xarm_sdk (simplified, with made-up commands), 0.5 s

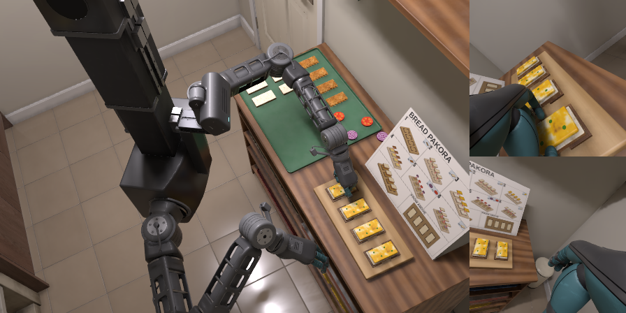R 451 -251 1134, 0 0 -100, 100 0 0, 96, tips 15 -12 123, 21 106 124, 4 106 125, -13 107 122. L 538 137 832, 0 1 -100, -56 83 1, 29, tips 16 -17 107, 16 -77 108, 7 -44 65, -11 -42 57. Base. Camera 541 -691 2404, -23 49 -84, 97 21 -14
right.set_servo_cartesian([451.4, -251.5, 1134.4, 180.0, 0.0, 90.0])
right.set_gripper_position(850)
right.move_thumb(14.9, -12.1, 123.1)
right.move_index(21.1, 105.7, 124.2)
right.move_middle(3.9, 106.3, 125.3)
right.move_ring(-12.5, 106.7, 121.6)
left.set_servo_cartesian([537.9, 136.9, 832.3, 179.4, 0.2, -146.2])
left.set_gripper_position(254)
left.move_thumb(15.7, -17.0, 107.1)
left.move_index(16.5, -77.3, 107.6)
left.move_middle(6.5, -44.1, 64.7)
left.move_ring(-10.7, -42.0, 57.3)
base.move(0.0, 0.0, 0.0)

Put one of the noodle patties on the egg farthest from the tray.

right.set_servo_cartesian([451.3, -251.5, 1134.4, 180.0, 0.0, 90.0])
left.set_servo_cartesian([537.8, 137.0, 833.2, 179.4, 0.2, -146.2])
left.set_gripper_position(326)
left.move_thumb(15.0, -10.8, 112.7)
left.move_index(15.6, -82.5, 113.4)
left.move_middle(6.5, -43.5, 73.8)
left.move_ring(-9.6, -40.3, 64.9)
